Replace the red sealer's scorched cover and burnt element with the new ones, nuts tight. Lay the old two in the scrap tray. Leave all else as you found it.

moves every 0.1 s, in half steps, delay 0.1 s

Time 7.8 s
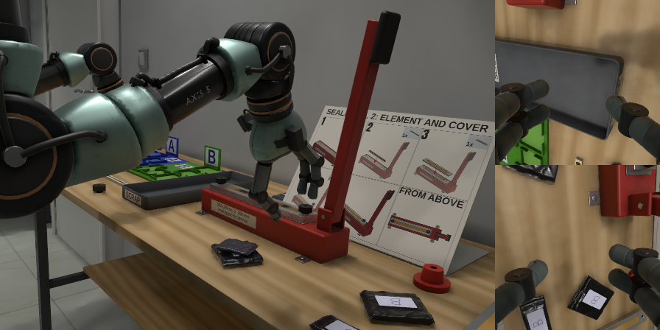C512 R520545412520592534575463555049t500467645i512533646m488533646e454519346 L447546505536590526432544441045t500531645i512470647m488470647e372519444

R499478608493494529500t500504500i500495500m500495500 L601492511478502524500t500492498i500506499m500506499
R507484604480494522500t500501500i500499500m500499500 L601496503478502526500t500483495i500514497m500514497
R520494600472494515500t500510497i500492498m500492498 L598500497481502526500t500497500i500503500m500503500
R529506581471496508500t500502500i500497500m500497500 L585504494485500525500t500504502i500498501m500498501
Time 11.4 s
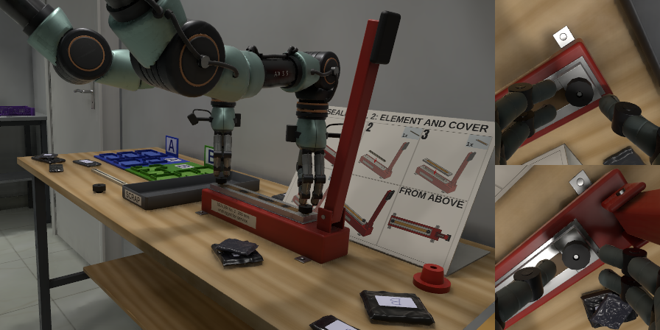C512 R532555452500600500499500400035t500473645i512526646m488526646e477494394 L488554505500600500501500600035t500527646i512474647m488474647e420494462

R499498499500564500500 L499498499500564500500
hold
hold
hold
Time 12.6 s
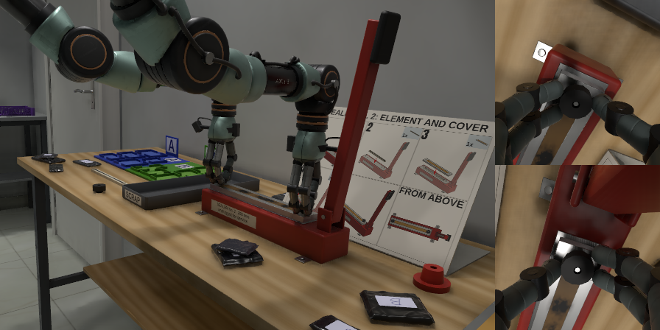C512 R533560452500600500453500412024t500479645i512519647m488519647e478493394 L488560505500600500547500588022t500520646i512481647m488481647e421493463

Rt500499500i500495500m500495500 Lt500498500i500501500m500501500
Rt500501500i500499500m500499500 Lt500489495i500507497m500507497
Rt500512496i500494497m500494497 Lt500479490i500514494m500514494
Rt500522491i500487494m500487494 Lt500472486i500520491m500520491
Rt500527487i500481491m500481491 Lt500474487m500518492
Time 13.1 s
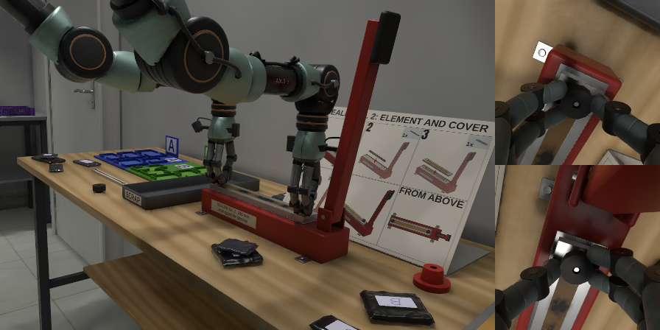C512 R533560452500600500453499412020t500479646i512516647m488516647e478493394 L488560505500600500547500588017t500518645i512484646m488484646e421493463

Lm500518492
Ri500481492
R498494496
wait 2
R498494496500480500500 L497496497500482500500
R498494496500460500500 L497496497500460500500
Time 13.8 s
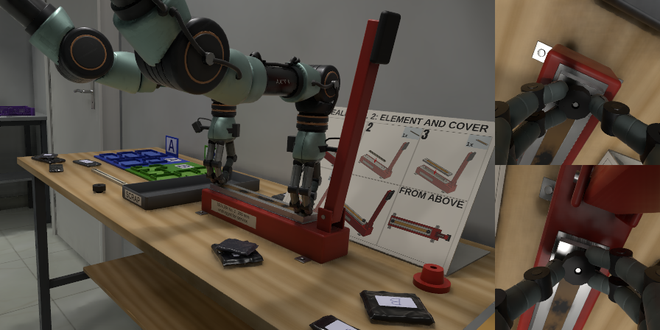C512 R533560452500600500453500412016t500482645i512515646m488515646e478493394 L488560505500600500547500589016t500517645i512484646m488484646e421493463

R498494496501442499500 L497496497500442500500
R498494496501428499500 L497496497500428500500
R498494496500410500500 L497496497500410500500
R498494496500394500500 L497496497501396501500
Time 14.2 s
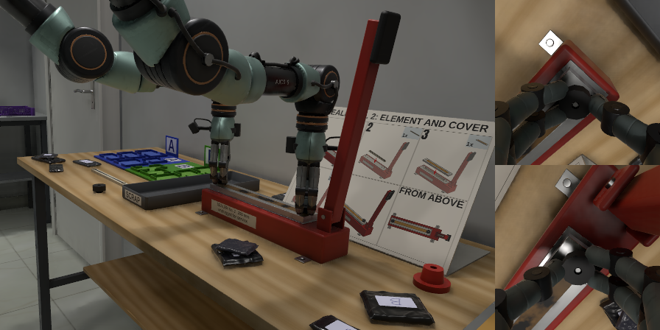C512 R533560452500600500500500400016t500482645i512515646m488515646e478493394 L488560506500600499499501600016t500517645i512484646m488484646e421493463

R498494496500388500500 L498496496501390501500
R500494497500384500500 L498496496501386499500
R500494497500386500500 L498496496501386499500
R500494497501386499500 L500496497500388500500
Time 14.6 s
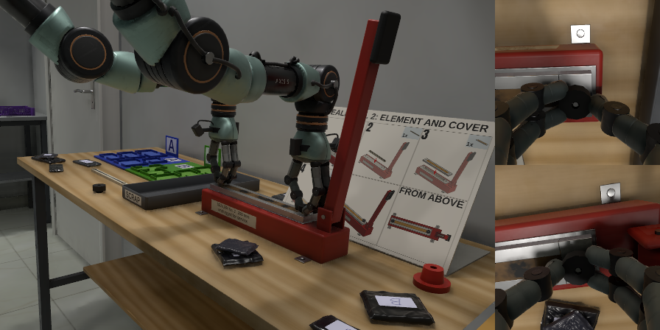C512 R533560452500600499573500432016t500482645i512515646m488515646e479493394 L488560505500600500427500568016t500517645i512484646m488484646e420494463

R500494497503388500500 L500496497500388500500
R500494497501388501500 L500496497500388500500
R500494497500388500500 L501496499500388500500
R500494497500386500500 L501496499500386500500
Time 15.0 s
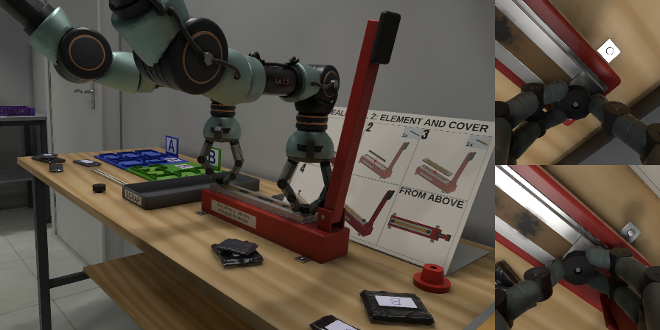C512 R533560452500600500600500508016t500482645i512515646m488515646e478493394 L488560505500600500400500493016t500517645i512484646m488485646e421493463

R500494497500386500500 L500494500501384499500
R500494497500386500500 L500496500501386499500
R500494497500388500500 L500496500500388500500
R500494497500386500500 L500494500500386500500
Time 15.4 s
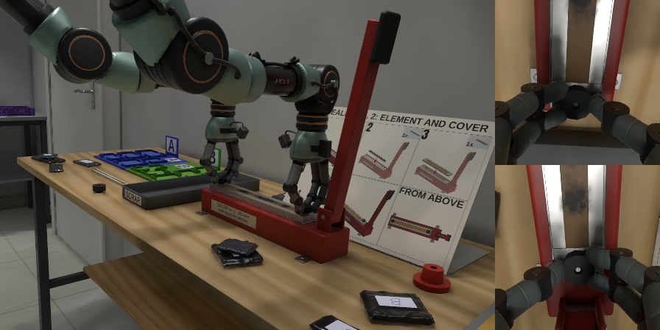C512 R533560452500600500569500573016t500482645i512515646m488515646e478493394 L488560505500600500431500427016t500517645i512484646m488485646e420494463

R500494497500386500500 L499496501500386500500
R499494499500388500500 L499496501501388501500
R499494499500386500500 L499494501501386501500
R499494499500388500500 L499496501501388499500
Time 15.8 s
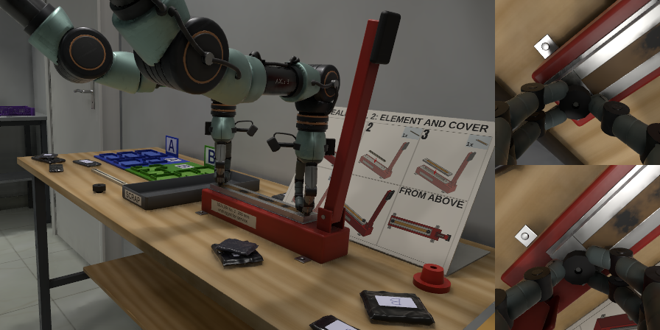C512 R533560452500600500482500598016t500482645i512515646m488515646e478493394 L488560505499600500518500402016t500517645i512484646m488485646e421493463

R499494499500386500500 L497496503501386499500
R499494499501388499500 L497494503500388500500
R499494499500388500500 L496494502500388500500
R497494497500388500500 L496496502501388501500
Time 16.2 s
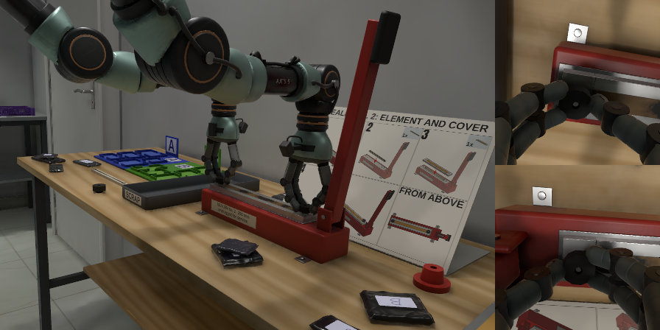C512 R533560452500600500415500553016t500482644i512515646m488515646e478493394 L488560505500600499585500447016t500517645i512484646m488485646e421494463

R497494497500386500500 L496496502501384501500
R497494497500396500500 L494494500500394500500
R497494497500430500500 L496494499500432500500
R497494497501466499500t500518492i500486494m500486494 L496496499500468500500t500481492i500514495m500514495
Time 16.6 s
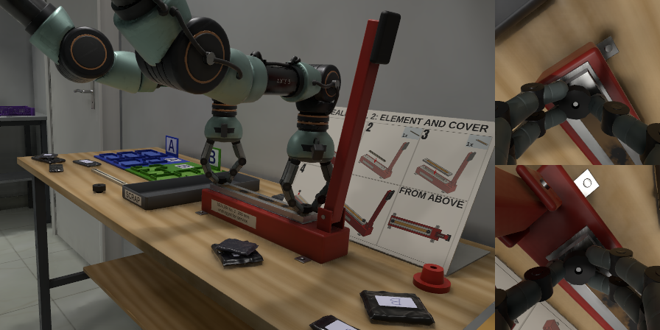C512 R533560452499600500401499484016t500482644i512515646m488515646e479493394 L489560505500600500599500516016t500517645i512484646m488485646e421493463

R497494497501494499500t500506498i500495499m500495499 L496496499500494500500t500493498i500505499m500505499
R497494497500506500500t500499500i500501500m500501500 L496494499500506500500t500501500i500499500m500499500
R497494497500512500500t500498500i500502500m500502500 L496496499500510500500t500502500i500498500m500498500
R497496497500518500500t500497500i500503500m500503500 L496496499501518499500t500503499i500497499m500497499
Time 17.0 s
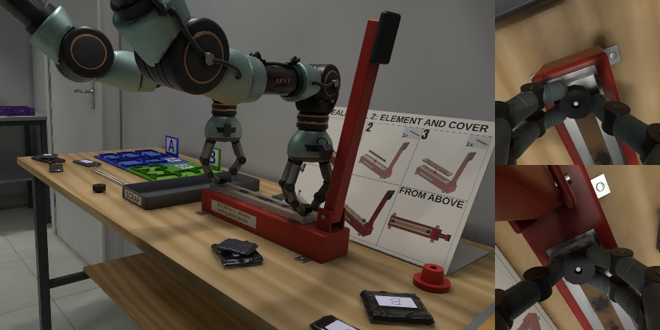C512 R533560452500600500404500473019t500480645i512516647m488517646e478493394 L488560505500600499596500527019t500519646i512483646m488483646e421493463

R497496497500552500500t500496500i500504500m500503500 L496496499501554499500t500503499i500496499m500496499
R497498497500590500500t500493500i500509500m500508500 L496498499500592500500t500507500i500493500m500492500
R497498497500610500500t500495500i500509500 L499498499500608500500t500507500m500492501
R497500497500614500500i500506500 L499498499500614500500i500495501m500495501
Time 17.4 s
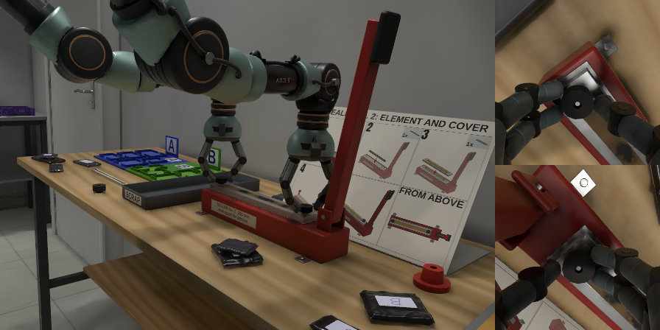C512 R533559452500600500400500509027t500476645i512521647m488520646e478493394 L488560505500600500600500491027t500523645i512479646m488479645e421493463

R499498499500614500500i500502500 L499498499500614500500t500502501
R499498499500612500500 L497498497500612500500
R500498494500612500500 L497496497501612499500t500499500
R498498493500612500500t500499501 L498496496501612499500
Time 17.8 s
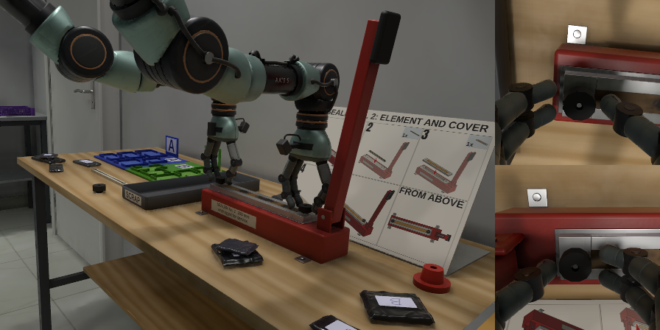C512 R533560453500600500449500586035t500474645i512526647m488526646e478493394 L488560506500600500551500414036t500528646i512474647m488474646e420493463

R498498496500614500500 L498496496500614500500
R497498497500614500500 L500498497500612500500
R497498500500614500500 L499498499500614500500
R497498500500612500500 L497498500500614500500
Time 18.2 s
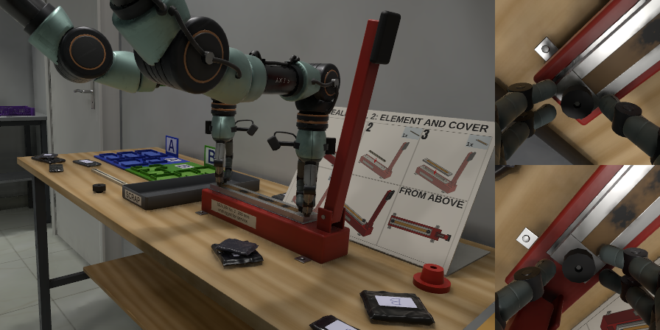C512 R533560452500600500530500595036t500473646i512526647m488526646e478493394 L488560505500600500470500405036t500527645i512474647m488474646e421493463

R499496499501612499500 L496496499500612500500
R498496496501614499500 L497496497500614500500
R497498497500614500500 L497498497500614500500
R497498497500612500500 L499498499500612500500
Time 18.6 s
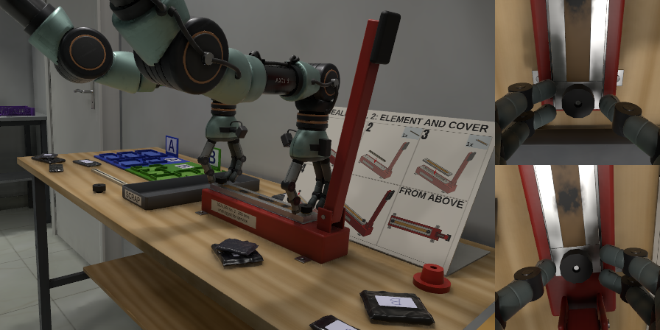C512 R533560452500600500591500542036t500473646i512526647m488526646e478493394 L488560505500600500409500458036t500527645i512474647m488474646e421493463

R499496499500614500500 L499498499500614500500
R499498499500612500500 L499498499500612500500
R499498499500612500500 L497498497500610500500
R498498496500614500500 L497496497500614500500
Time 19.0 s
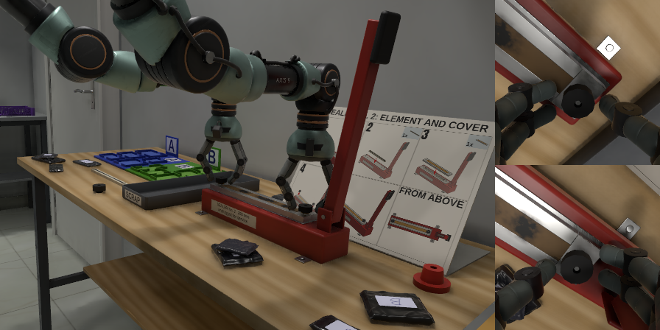C512 R533560452500600500596500471036t500473646i512526647m488525646e479493394 L488560505500600500404500530036t500527645i512474647m488474646e421493463

R497496497501612499500 L497496497500614500500
R498498496500612500500t500505499i500496500m500497500 L499498499500612500500t500496500i500504500m500504500
R498498496500614500500t500506499i500496500m500496500 L499498499500614500500i500505500m500505500
R500498497500614500500i500495500m500496500 L499496499500612500500t500496500
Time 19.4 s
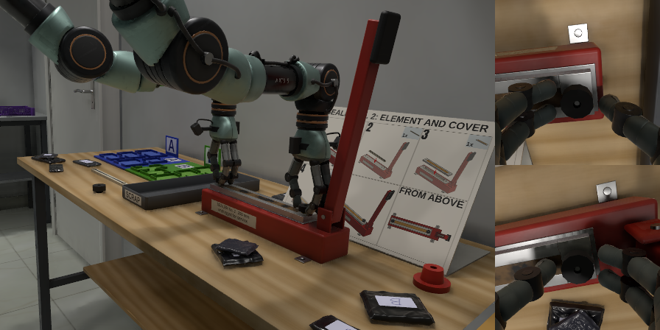C512 R533560452500600500533500406032t500475646i512524646m488524646e479493394 L488560505500600500467500594033t500526645i512476647m488476646e421493463

R497498500500614500500t500505500i500495500m500496500 L497496497500614500500t500496500i500505500m500505500
R499496499500606500500t500499500i500496500m500496500 L497498497501606499500t500496500i500505500m500505500
R497496497500566500500i500495500m500496500 L497498497500566500500t500496500i500505500
Ri500495500m500496500 Lt500496500i500505500m500505500
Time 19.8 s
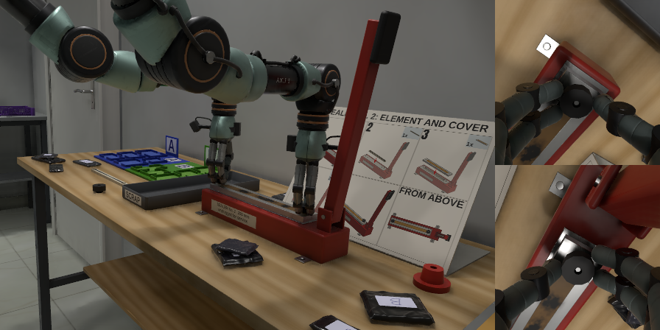C512 R533560452500600500457500410024t500478645i512519646m488520646e479493394 L488560505500600500543500590022t500521645i512481647m488482646e421493463

Rt500499500i500495500m500496500 Lt500501500i500505500m500505500
Ri500495500m500496500 Lt500495499i500504499m500504499
Ri500499500m500499500 Lt500485494i500511495m500510495
Rt500506498i500496498m500496498 Lt500475489i500517492m500517492
Rt500515495i500489495m500490496 Lt500474487i500519491m500518492
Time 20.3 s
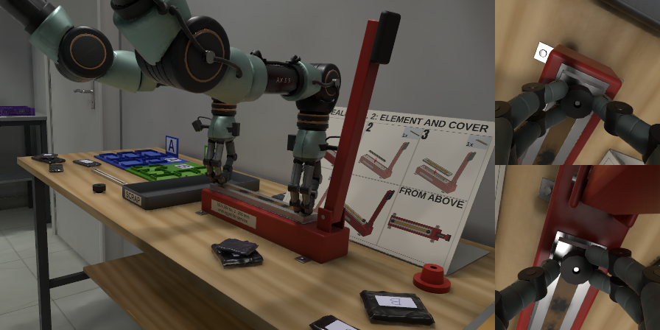C512 R533560452499600499453499412022t500477645i512515647m488517647e479493394 L488560505499600500547500588017t500519645i512485646m488485646e421493463

R499498499501476499500t500523490i500482492m500483493 L499496499499476499500i500519492m500518493
R499496499501432499500t500524489i500481491m500481492 L497496497501432499500t500475488
R499496499500400500500i500480492m500481492 L497496497501398499500m500519492
R497496497500386500500 L497496497500386500500
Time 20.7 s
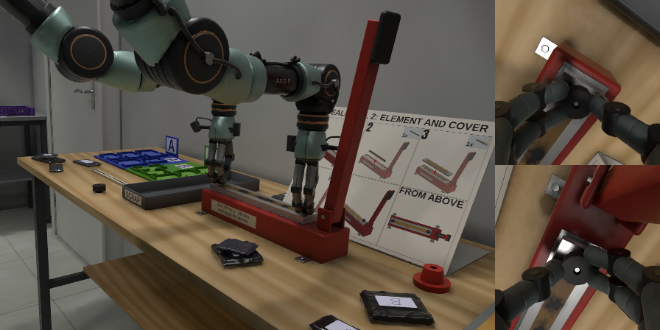C512 R533560452500600500484500401016t500481644i512513646m488515646e479493394 L488560505500600500517500599016t500518645i512485646m488485646e420494463

R497496497501386499500i500481492 L499496499500386500500
R497496497501388499500 L499496499500388500500
R497496497500388500500 L499496499500388500500
R497496497500388500500 L499496499500388500500
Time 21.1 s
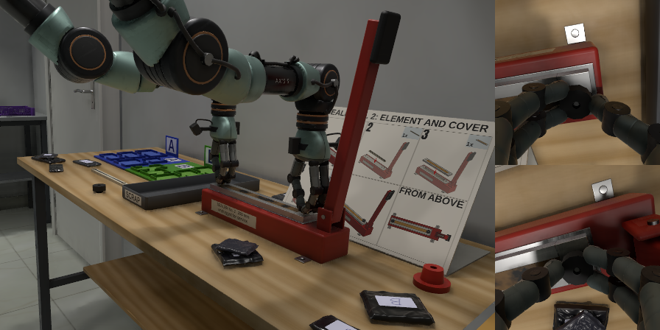C512 R533560452500600500562500422016t500481644i512513646m488514646e478493394 L488560505500600500437500578016t500518645i512485646m488485646e421493463

R497496497500386500500 L499496499500386500500
R497496497500388500500 L499496499501388499500
R498498496500388500500 L499496499501388499500
R498498496500388500500 L500496500500388500500
